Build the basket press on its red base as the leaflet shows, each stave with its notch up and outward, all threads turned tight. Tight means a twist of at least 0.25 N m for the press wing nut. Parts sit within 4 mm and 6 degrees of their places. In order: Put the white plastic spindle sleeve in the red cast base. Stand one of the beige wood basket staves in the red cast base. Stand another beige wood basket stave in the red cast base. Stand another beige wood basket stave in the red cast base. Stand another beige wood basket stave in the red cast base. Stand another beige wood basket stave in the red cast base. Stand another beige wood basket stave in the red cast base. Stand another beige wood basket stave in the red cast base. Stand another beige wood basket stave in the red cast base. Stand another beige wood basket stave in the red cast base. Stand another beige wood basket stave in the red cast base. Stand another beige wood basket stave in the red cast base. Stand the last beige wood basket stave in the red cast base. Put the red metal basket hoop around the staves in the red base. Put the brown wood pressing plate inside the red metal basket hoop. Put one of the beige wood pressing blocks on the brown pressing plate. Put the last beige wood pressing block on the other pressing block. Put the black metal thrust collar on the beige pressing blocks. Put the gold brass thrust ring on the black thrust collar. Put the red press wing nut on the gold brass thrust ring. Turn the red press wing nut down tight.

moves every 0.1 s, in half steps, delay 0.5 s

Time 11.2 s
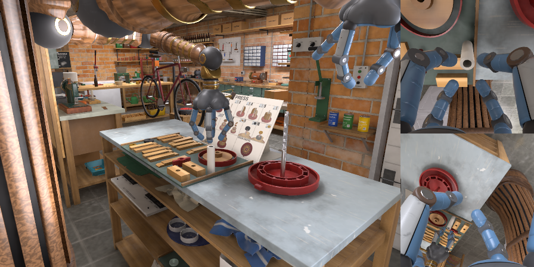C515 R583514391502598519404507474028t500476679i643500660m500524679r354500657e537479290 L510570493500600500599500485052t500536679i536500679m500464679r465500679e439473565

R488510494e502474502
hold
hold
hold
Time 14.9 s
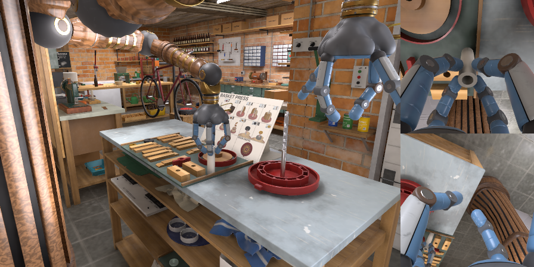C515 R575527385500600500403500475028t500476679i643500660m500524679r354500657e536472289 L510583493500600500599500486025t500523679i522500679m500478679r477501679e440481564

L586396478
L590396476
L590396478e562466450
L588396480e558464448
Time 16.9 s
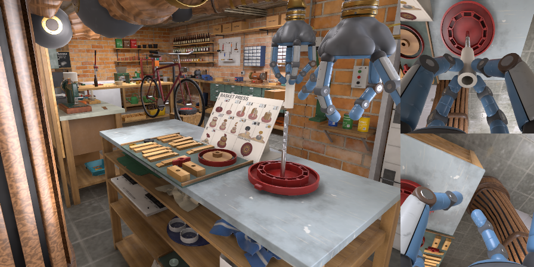C515 R575527385500600500403500475028t500476679i643500660m500524679r354500657e536471290 L576516477500600500599500486024t500523678i522500679m500479679r478500679e480452521

L488510494502500500500
L490514496
L494520498
L496526500
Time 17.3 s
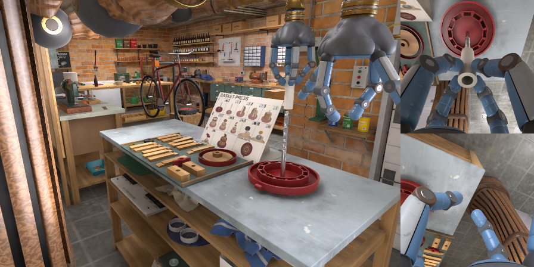C515 R575527385500600500403500475028t500476679i643500660m500524679r354500657e536472289 L576518476500600500599500486024t500523678i522500679m500479679r478500679e480452521

L496540500
L496554502m501511494
L496566502496500496500
L496572502490500492500
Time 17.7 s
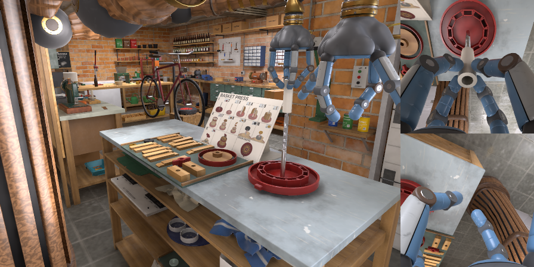C515 R575527385500600500403500475028t500476679i643500660m500524679r354500657e536472289 L574521475500600501599500486024t500523678i522500679m500479679r478500679e480454522

L494572506482500486500
L492570506474500480500
L490568506468500476500
L492570506464502474500t500492496m500509496
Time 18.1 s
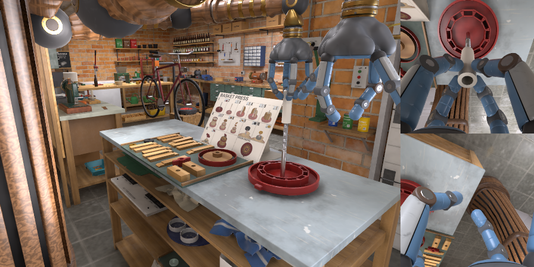C515 R575527385500600500403500475028t500476679i643500660m500524679r354500657e536472290 L575533475501600500599499486024t500523678i522500679m500479679r478500679e480460524

L492572506462502472500
L494570504462500472500
L494566502466498474500
L496566502472500480500t500492496i493500497m503506497r512500493
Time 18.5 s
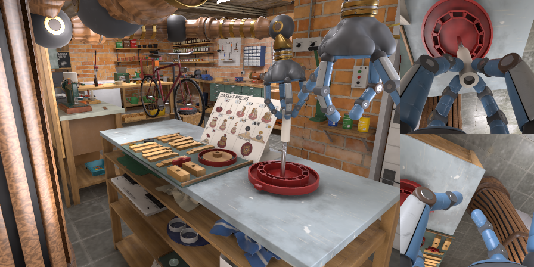C515 R575527385500600500403500475028t500476679i643500660m500524679r354500657e536472290 L574549476514598483598484488024t500524679i522501678m500480678r478500679e472474537

L496562500482500486500t500491495i492501497r514501492
L498558496490500492500t500490495
L498548496r515501492
L498536496
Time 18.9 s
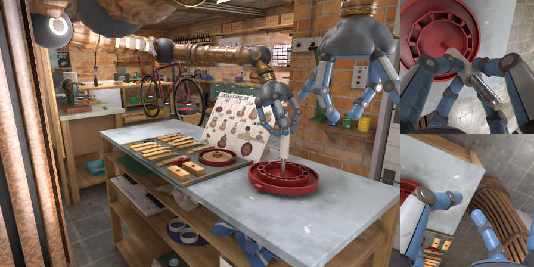C515 R575527385500600500403500475028t500476679i643500660m500524679r354500657e536472289 L574565477531586459593464494025t500525679i521501677m498480678r477500680e457495549

L498522498
L498512498
Lt500489494m504506498r515502491
hold
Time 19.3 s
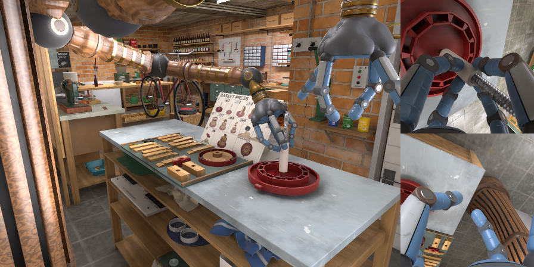C515 R575527385500600500403500475028t500476679i643500660m500524679r354500657e536472289 L574577477535581453591459497026t500525680i522501678m499480677r477500680e453507549

hold
Lt500494497i495500498m502503499r508501496
Lt500500501i499500500m500501500r500500501
Lt500501500i501500500m500499500r499500500
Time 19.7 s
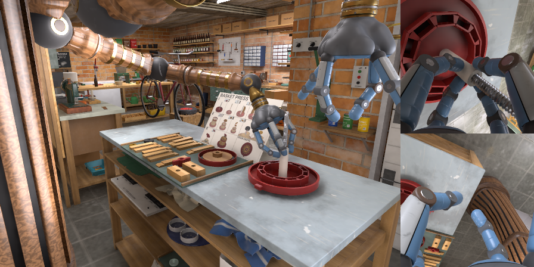C515 R575527385500600500403500475028t500476679i643500660m500524679r354500657e536472289 L574581477535581453591458497026t500525680i522501678m499479677r477500680e453509548

Lt500501500i502500500m500498500r499500500
Lt500502499i503500500m500497500r498500499
Lt500503499i503500500m500497500r497500499
Lt500508499i510499500m501489501r490500499
Lt500509499i515499500m501483501r488500499
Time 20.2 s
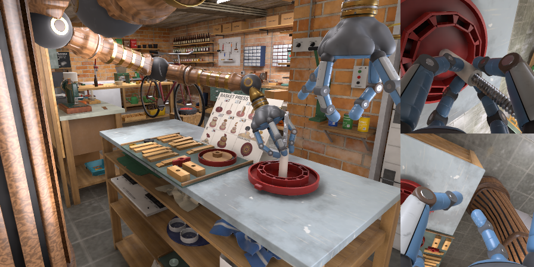C515 R575527385500600500403500475028t500476679i643500660m500524679r354500657e536472289 L574581477536581453591458497028t500527681i522501678m498479677r475500681e453509548

Li512499501m501486502
Li506499501m501493501r495500500
hold
Lm500501500
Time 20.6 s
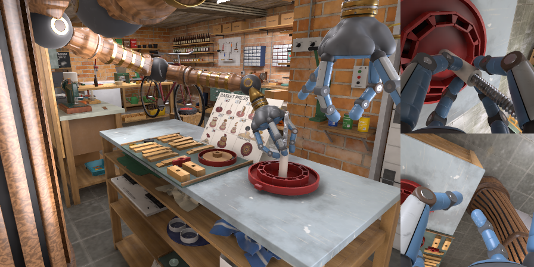C515 R575527385500600500403500475028t500476679i643500660m500524679r354500657e536472289 L574581476536580452591458497036t500531679i527501678m499475677r472500679e452510548

hold
hold
L492486506
L482466518e488496512
L468446538e474482528
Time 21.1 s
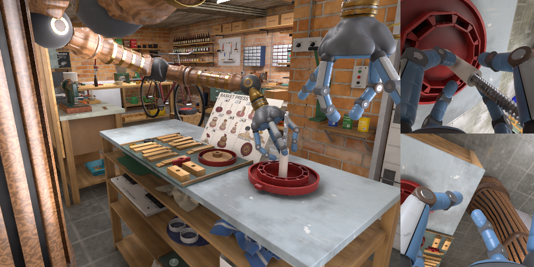C515 R575527385500600500403500475028t500476679i643500660m500524679r354500657e536472289 L574581476536580452591458497056t500537679i538500679m500462679r463500679e452510548

L454432554502500502500e460470540
L440442570504500504500e450464546
L428474580508500506500e444472544
L420502588512502508500m500499500
L416516592512502510500
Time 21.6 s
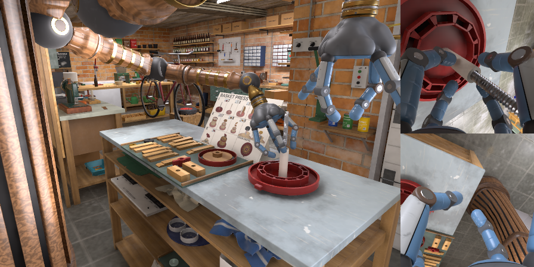C515 R576527385500600500403500475028t500476679i643500660m500524679r354500657e536472289 L571574480536580452591458497055t500537679i537500679m500463679r463500679e448508553

L416522594512502512500
L414522594514502512500
L414520594514502512500
L412520594514500512500
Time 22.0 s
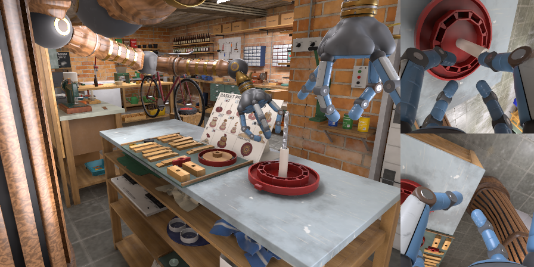C515 R575527385500600500403500475028t500476679i643500660m500524679r354500657e536472289 L556568498533584458592461495055t500537679i537500679m500463679r463500679e434501563

L412520594514502512500
L412520594514502512500
L414522594514500512500
L418526592516500514500
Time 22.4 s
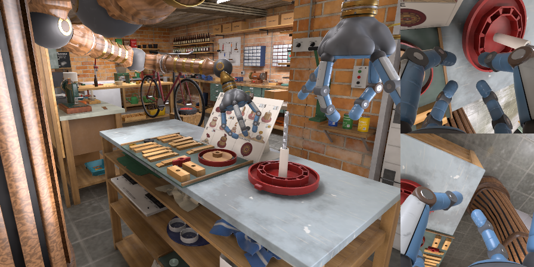C515 R575527385500600500403500475028t500476679i643500660m500524679r354500657e536472289 L540572516528590465594468491056t500537679i537500679m500462679r463500679e419497571

L424540586520502516500e476488506
L432560576526502520500
L444568558528500522500
L462556542524500518500
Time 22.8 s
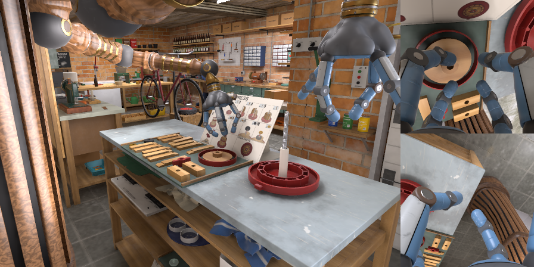C515 R575527385500600500403500475028t500476679i643500660m500524679r354500657e536472289 L521577537520595474596476488056t500537679i537500679m500462679r463500679e404492575

L478536524516500512500
L488514510
hold
hold
